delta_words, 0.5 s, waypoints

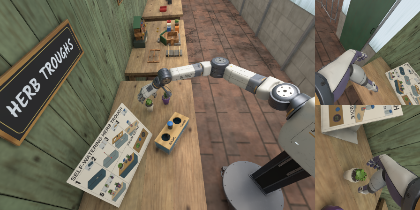R -123 734 679, -15 93 32, -90 0 -43, 80, tips 15 -2 124, 21 92 126, 4 94 125, -13 96 122, -27 95 107. L 221 545 -92, -78 39 50, 50 -11 86, 96, tips 15 12 123, 21 -106 124, 4 -106 125, -13 -107 122, -28 -104 102. Camera 859, -6 76 65, 100 8 0

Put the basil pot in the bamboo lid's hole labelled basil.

R down 51 close 16t499513500i500492500m500490500r500490500l500489502 L tipaway 0
